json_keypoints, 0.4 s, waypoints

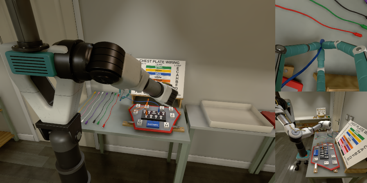R 641 -85 927, 32 35 -88, 94 -23 25, 2, tips 0 -8 200, 7 4 200, -6 3 199. Base. Camera -415 -365 1549, 88 12 -46, 14 -99 2
{"arm": {"points": [603.3, -126.5, 1032.6, 630.7, -82.2, 924.0, 651.6, -87.2, 929.4], "thumb": [0.0, -7.5, 199.8], "index": [6.8, 3.7, 200.4], "middle": [-6.4, 3.3, 199.4]}, "base": [0.0, 0.0, 0.000]}

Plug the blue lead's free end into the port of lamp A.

{"arm": {"points": [604.1, -176.9, 1145.1, 615.7, -155.7, 1027.2, 635.7, -156.5, 1030.7], "thumb": [0.0, -2.3, 198.6], "index": [0.9, 1.8, 198.4], "middle": [-2.5, 3.3, 199.3]}, "base": [0.0, 0.1, 0.000]}
